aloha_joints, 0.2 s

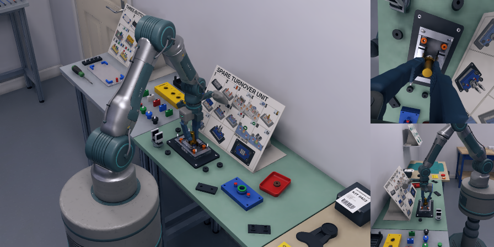R joints -8 36 115 0 29 111, 517 66 933, 0 0 -100, 98 -21 0, 19. Torso joints 260. Base. Camera -745 -1081 2218, 59 56 -58, 68 -74 -2
[-0.137, 0.631, 2.000, -0.007, 0.513, 1.929, 0.21, 0.260, 0.000, 0.000, 0.000]

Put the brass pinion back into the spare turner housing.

[-0.136, 0.653, 1.998, -0.007, 0.493, 1.928, 0.00, 0.260, 0.000, 0.000, 0.000]
